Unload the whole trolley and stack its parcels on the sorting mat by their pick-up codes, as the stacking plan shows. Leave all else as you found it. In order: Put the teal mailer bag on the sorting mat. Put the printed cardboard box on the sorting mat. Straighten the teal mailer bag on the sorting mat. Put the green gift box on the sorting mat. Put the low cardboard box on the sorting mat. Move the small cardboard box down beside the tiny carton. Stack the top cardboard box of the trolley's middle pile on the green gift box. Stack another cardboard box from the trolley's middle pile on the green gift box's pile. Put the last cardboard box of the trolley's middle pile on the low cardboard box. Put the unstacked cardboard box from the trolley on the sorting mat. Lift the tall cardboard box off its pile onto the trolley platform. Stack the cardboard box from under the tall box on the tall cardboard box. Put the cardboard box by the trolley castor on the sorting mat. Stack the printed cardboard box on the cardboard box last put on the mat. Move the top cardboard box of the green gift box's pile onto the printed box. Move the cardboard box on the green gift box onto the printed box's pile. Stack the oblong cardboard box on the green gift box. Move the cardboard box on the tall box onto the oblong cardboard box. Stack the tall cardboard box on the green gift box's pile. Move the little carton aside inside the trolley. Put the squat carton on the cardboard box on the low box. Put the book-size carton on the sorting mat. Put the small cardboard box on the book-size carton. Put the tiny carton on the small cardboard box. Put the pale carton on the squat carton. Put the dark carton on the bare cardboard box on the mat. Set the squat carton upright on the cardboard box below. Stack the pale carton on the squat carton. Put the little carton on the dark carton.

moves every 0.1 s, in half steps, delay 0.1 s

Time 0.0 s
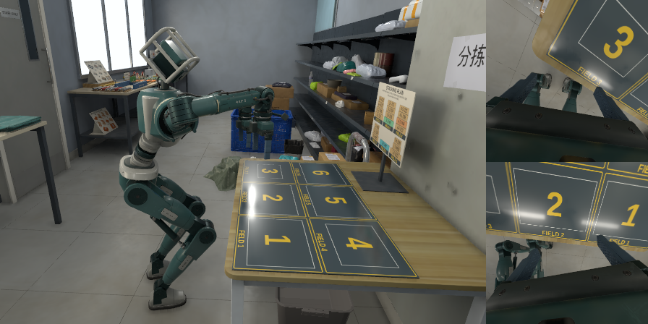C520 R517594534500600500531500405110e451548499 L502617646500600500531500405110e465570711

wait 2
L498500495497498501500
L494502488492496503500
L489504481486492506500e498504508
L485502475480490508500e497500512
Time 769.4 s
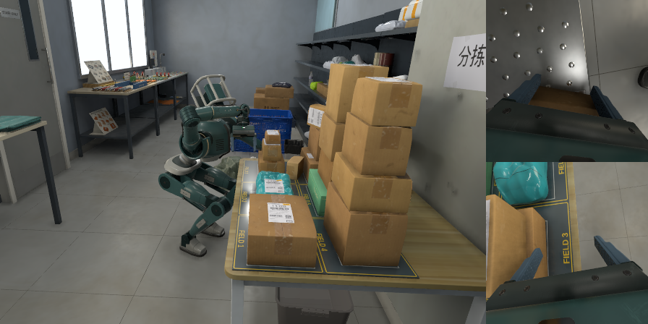C520 R502621627506582443400500490100e437576615 L541786737488597477411500545096e542670790

L502500541500536500500
L503500539500536500500
L505500540500534500500
L509500537500534500500
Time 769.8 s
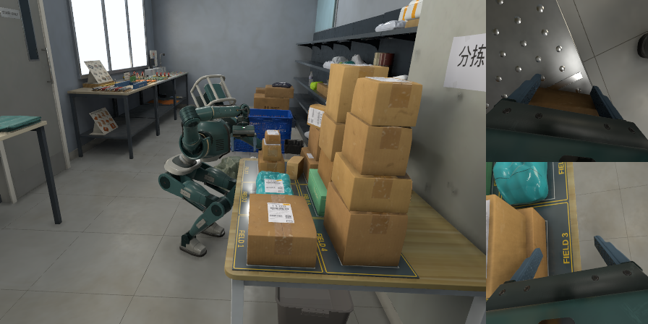C520 R502621627506582443400500490100e437577615 L542786746483597481425500567096e542669794

L511500537500534500500
L508500528500528500500
L507500519500520500500
L494500504500510500500
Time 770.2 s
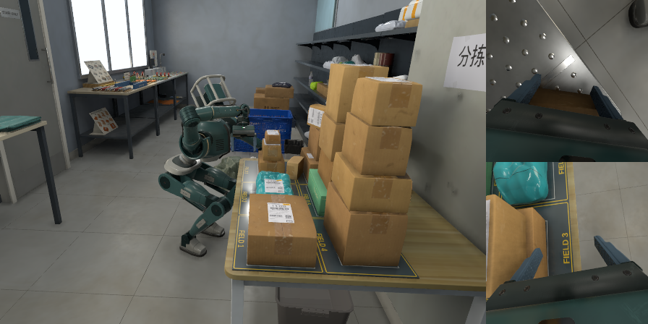C520 R502621627506582443400500490100e437577615 L544786754478597486445500583096e541669798

L482500491
L483500490
hold
hold
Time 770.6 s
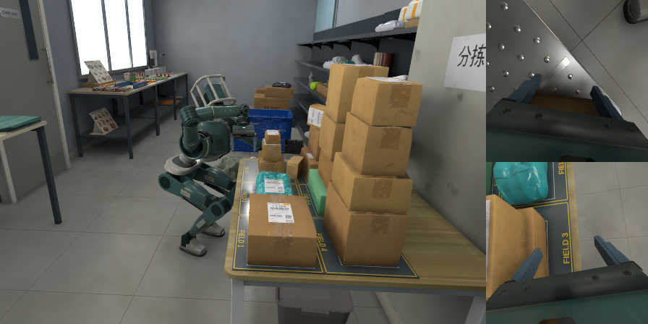C520 R502621627506582443400500490100e437577615 L541786753478597486447500585096e541669798

hold
hold
R500500500500500500493 L500488500500500500493
L501474498e513476506
R500500500500500500493 L506460492501496498500e518468504
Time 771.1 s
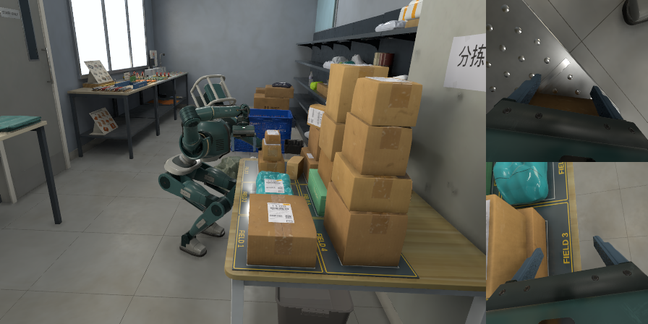C520 R502621627506582443400500490093e437577615 L541783753478597486447500585089e542667798

R500500500500500500493 L510454485503492499493
R500500500500500500493 L517452475505486498500e512472508
R500500500500500500493 L522454464507480495493e511480501
R500500500500500500493 L529458454508474493500
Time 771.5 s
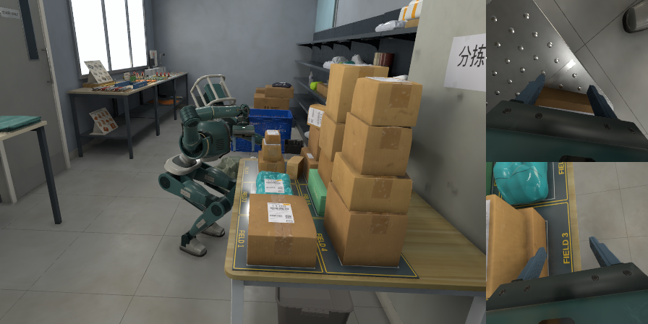C520 R503621627506582443400500490080e437576615 L544774748481597487440499580078e545661800

R500500500500500500493 L531462449508472493493
R500500500500500500493 L528468451510474494500
R500500500500500500493 L524474458507476495493
R500500500500500500493 L519480469504482495500
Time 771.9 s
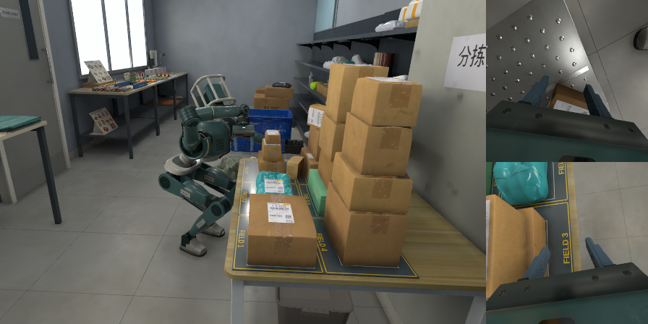C520 R502621627506582443400500491066e437576615 L550766738489599491425498567064e548658795

R500500500500500500493 L514486480504488497494
R500500500500500500493
R500500500500500500493
R500500500500500500493 L500500500
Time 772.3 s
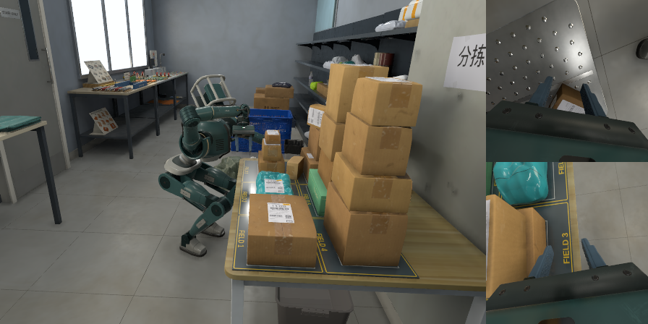C520 R502621627506582443400500491051e437576615 L552764734491599492421498561055e549657792

R500500500500500500493
hold
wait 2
L498502499
hold
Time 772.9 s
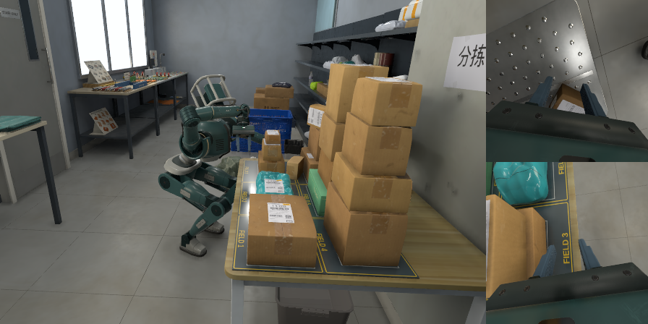C520 R502621627506582443400500491044e437576615 L552764734491599492421498561055e549657792

hold
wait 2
B498503498
B496506496
B494510494
